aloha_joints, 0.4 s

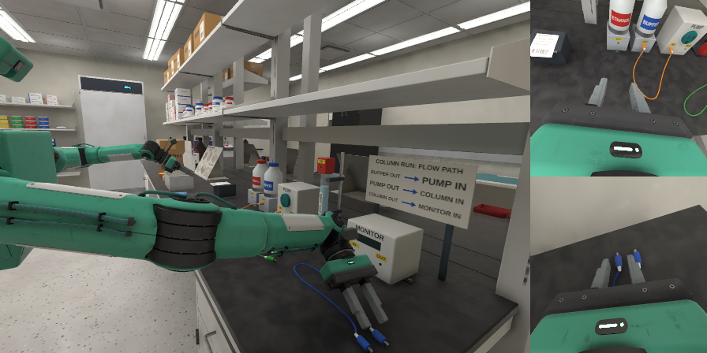R joints 83 31 -99 45 -135 99 113, 756 -538 933, -11 -80 -58, -99 13 1, 33. L joints 61 82 -56 124 -127 49 44, 607 397 1094, 84 -12 -53, -15 -99 0, 43. Torso joints 629. Base. Camera 358 -808 1293, 47 86 -18, 88 -48 2
[1.062, 1.440, -0.973, 2.163, -2.208, 0.859, 0.769, 0.39, 1.445, 0.537, -1.729, 0.780, -2.358, 1.727, 1.980, 0.30, 0.629, 0.000, 0.000, 0.000]

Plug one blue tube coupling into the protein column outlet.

[1.062, 1.438, -0.973, 2.163, -2.209, 0.860, 0.769, 0.39, 1.414, 0.533, -1.731, 0.739, -2.363, 1.678, 1.984, 0.27, 0.629, 0.000, 0.000, 0.000]
